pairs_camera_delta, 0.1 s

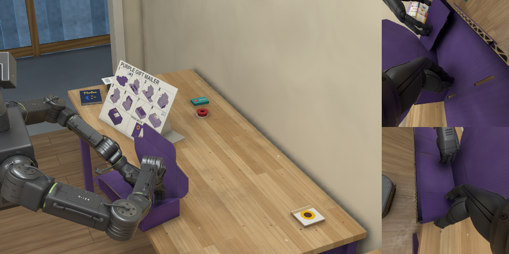R -143 284 2022, -7 98 20, 11 -20 97, 61, tips 13 12 106, 17 81 105, 3 90 103, -10 95 100, -23 89 85. L -212 242 2219, 23 68 70, -78 -31 55, 0, tips 12 -35 104, 18 -45 106, 6 -43 104, -10 -41 100, -22 -39 91. Base. Camera 2118, 0 -87 -50

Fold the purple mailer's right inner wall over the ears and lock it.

R: position x=+5 y=+5 z=+1 rotation rx=+0.9 ry=-11.9 rz=-4.5 grip=-16 thumb thumb_x=+0 thumb_y=+8 thumb_z=+0 index index_x=+0 index_y=-7 index_z=+2 middle middle_x=+0 middle_y=-7 middle_z=+3 ring ring_x=+0 ring_y=-6 ring_z=+2 little little_x=+0 little_y=-2 little_z=+2 | L: position x=-2 y=+12 z=+7 rotation rx=-0.1 ry=-0.3 rz=+0.9 thumb thumb_x=+6 thumb_y=-36 thumb_z=-22 index index_x=-3 index_y=+23 index_z=-12 middle middle_x=-2 middle_y=+9 middle_z=-4 ring ring_x=+0 ring_y=+1 ring_z=+0 little little_x=-1 little_y=+0 little_z=+0 | base forward=+0 left=+0 turn_left=+0.0
